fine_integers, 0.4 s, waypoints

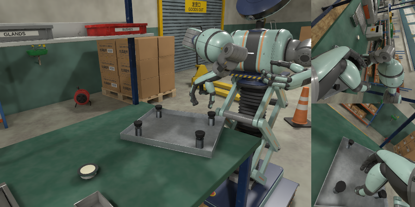R 560 15 179, -1 0 -100, 4 -100 0, 47, tips 15 16 125, 24 78 125, 6 78 125, -10 40 66. L 419 193 310, 0 -97 26, -85 14 51, 43, tips 15 -18 124, 24 -76 126, 6 -76 126, -10 -40 66. Camera 1222 445 459, -65 -68 -33, -71 70 -4
55970,1536,17858,-31406,-683,82,4745,1486,1559,12463,2396,7790,12547,650,7818,12547,-991,4042,6561,41946,19266,31043,11859,-6572,8536,4318,1471,-1763,12427,2365,-7572,12561,618,-7589,12554,-997,-4017,6585

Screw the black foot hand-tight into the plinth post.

done
